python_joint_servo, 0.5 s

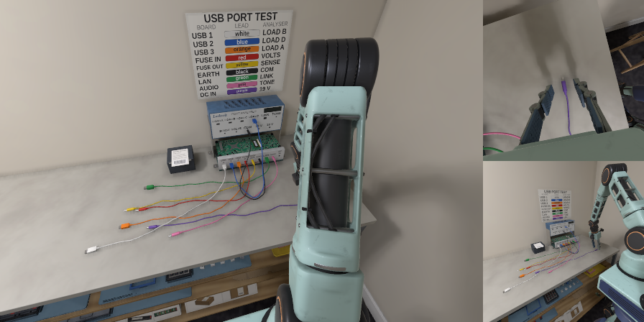R joints 19 38 -7 113 -29 25 91, 438 -277 895, 0 -30 -95, -100 0 0, 50. Torso joints 411. Base. Camera 1 115 1555, 72 -18 -67, -24 -97 0
arm.servo_j([0.336, 0.665, -0.125, 1.964, -0.504, 0.431, 1.593])
arm.gripper.move(0.050)
torso.move(0.411)
base.move(0.000, 0.000, 0.000)

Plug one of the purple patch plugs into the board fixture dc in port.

arm.servo_j([0.300, 0.715, -0.154, 1.949, -0.494, 0.413, 1.652])
arm.gripper.move(0.017)
